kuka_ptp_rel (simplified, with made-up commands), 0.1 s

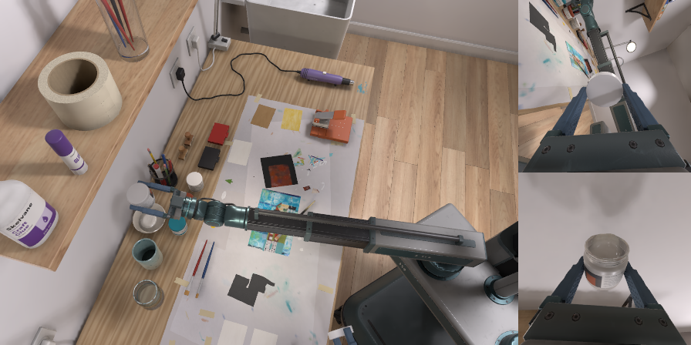R joints 38 164 161 -1 16 -4, 802 -760 211, 76 -59 27, 63 77 -8, 66. L joints -9 60 43 90 -96 165, 487 -140 148, -26 -97 0, -25 7 97, 66. Torso joints 419. Camera 741 -158 1252, -25 -41 -88, -87 50 1

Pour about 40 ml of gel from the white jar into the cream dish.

R: PTP_REL {A1 -0.14, A2 -0.2, A3 -0.2, A4 1.70, A5 -0.02, A6 -3.48}
R: GRIP(56.2)
L: GRIP(55.6)
